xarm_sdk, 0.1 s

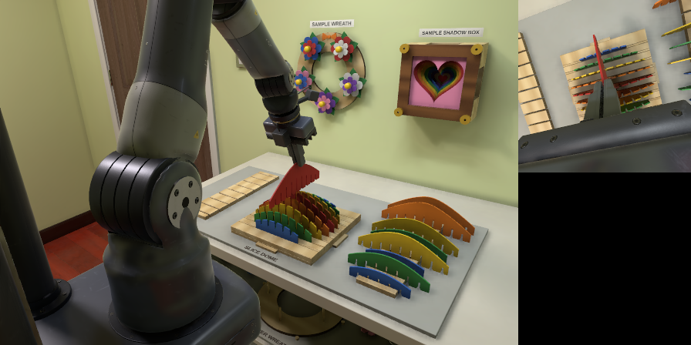R 532 91 189, 38 0 -93, 1 -100 1, 2. Base. Camera -180 -404 518, 69 61 -38, 64 -76 -5
arm.set_servo_cartesian([531.6, 90.7, 188.8, 179.5, -22.0, 1.0])
arm.set_gripper_position(17)
base.move(0.0, 0.0, 0.0)

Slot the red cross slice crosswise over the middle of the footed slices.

arm.set_servo_cartesian([531.3, 91.2, 178.3, 179.3, -22.0, 0.8])
arm.set_gripper_position(2)
base.move(0.0, 0.2, 0.0)
